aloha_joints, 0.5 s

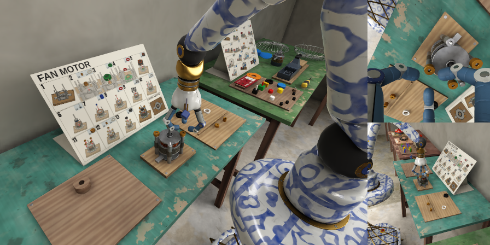R joints -49 24 -41 119 22 45 -22, 436 100 122, 0 0 -100, 96 29 0, 33, tips 0 -24 132, 21 12 132, -21 12 132. Torso joints 510. Base. Camera 65 449 542, 58 -54 -62, -63 -77 8
[-0.860, 0.416, -0.707, 2.073, 0.382, 0.782, -0.381, 0.23, 0.000, -0.024, 0.132, 0.021, 0.012, 0.132, -0.021, 0.012, 0.132, 0.510, 0.000, 0.000, 0.000]

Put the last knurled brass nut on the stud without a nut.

[-0.732, 0.349, -0.666, 2.064, 0.296, 0.820, -0.725, 0.23, 0.000, -0.025, 0.132, 0.021, 0.012, 0.132, -0.020, 0.013, 0.132, 0.510, 0.000, 0.000, 0.000]
